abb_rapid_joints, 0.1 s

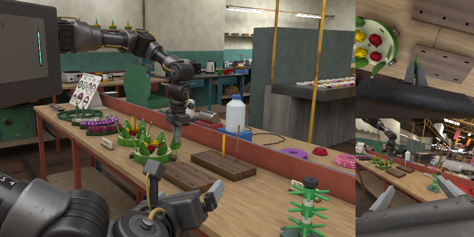R joints 64 38 -93 60 4 61 -135, 642 -182 1123, 11 99 -7, 93 -8 35, 110. L joints 87 67 -115 95 -67 -4 -11, 413 537 1000, -7 6 -100, 78 -62 -9, 6. Torso joints 930. Camera 771 -731 1397, -26 94 -23, 96 27 1
T_ROB_R: MoveAbsJ [64.1,38.4,-93.0,59.6,3.6,61.4,-134.9], vmax, fine, tool0;
T_ROB_R: g_MoveTo 110.0;
T_ROB_L: MoveAbsJ [87.1,67.4,-115.2,95.0,-67.2,-4.5,-11.4], vmax, fine, tool0;
T_ROB_L: g_MoveTo 5.5;
Set_torso [930.4];

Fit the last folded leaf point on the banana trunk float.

T_ROB_R: MoveAbsJ [64.1,38.3,-93.0,59.4,3.6,61.5,-135.0], vmax, fine, tool0;
T_ROB_L: MoveAbsJ [87.6,69.6,-116.7,88.9,-67.8,1.0,-4.0], vmax, fine, tool0;
T_ROB_L: g_MoveTo 6.4;
